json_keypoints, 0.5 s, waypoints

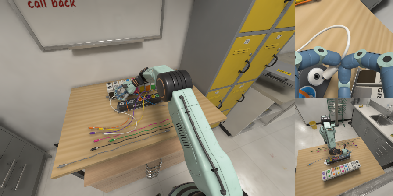R 634 209 125, 0 85 -52, 99 9 14, 2, tips 0 -13 133, 4 3 132, -8 5 131. Base. Camera 50 184 646, 68 -23 -70, -32 -95 0
{"arm": {"points": [633.9, 106.8, 187.5, 622.8, 208.0, 123.0, 644.6, 210.0, 126.2], "thumb": [0.0, -13.4, 132.7], "index": [3.5, 2.7, 132.3], "middle": [-7.8, 5.3, 131.4]}, "base": [0.0, 0.0, 0.000]}

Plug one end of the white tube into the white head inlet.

{"arm": {"points": [632.7, 111.1, 156.5, 622.1, 214.2, 95.3, 641.8, 215.9, 98.1], "thumb": [0.0, -8.3, 129.4], "index": [-1.5, -1.3, 128.4], "middle": [-4.8, 2.2, 128.4]}, "base": [-0.1, 0.0, 0.000]}
